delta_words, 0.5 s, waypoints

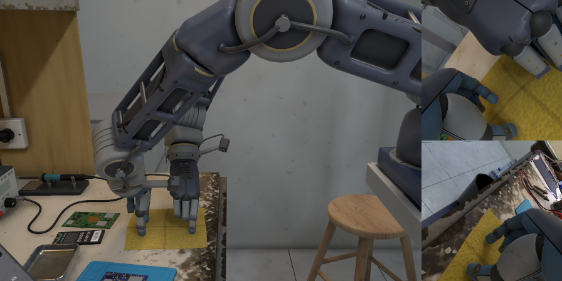R -47 379 678, -1 100 0, 3 0 -100, 20, tips 13 17 104, 13 62 105, 5 37 62, -8 34 56. L -139 379 676, 0 100 0, 3 0 -100, 21, tips 13 -16 104, 13 -62 105, 5 -37 62, -9 -34 56. Camera 1141, -1 30 95, 100 3 0

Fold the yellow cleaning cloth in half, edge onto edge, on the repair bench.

R down 3 tipaway 0 close 8t500505500i500493500m500500499r501500500 L down 3 near 1 tipaway 0 close 10t500493501i500506501m500500500r500500499
